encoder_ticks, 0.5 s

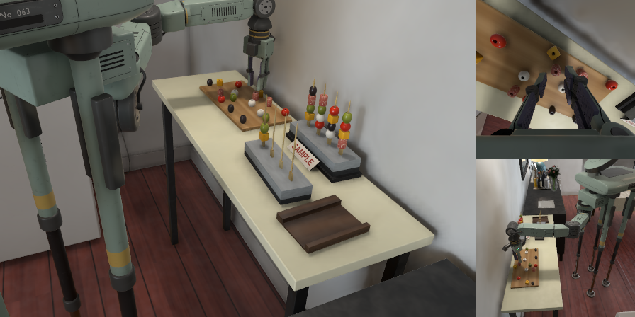R joints -43 103 90 73 78 94 -34, 832 64 79, -1 0 -100, 7 -100 0, 32. Torso joints 596. Base. Camera -249 -710 598, 67 52 -53, 63 -78 4
1555,3216,3071,2879,2931,3117,1660,32,596,0,0,2048

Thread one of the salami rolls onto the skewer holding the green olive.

1555,3211,3075,2883,2937,3108,1659,32,596,0,0,2048
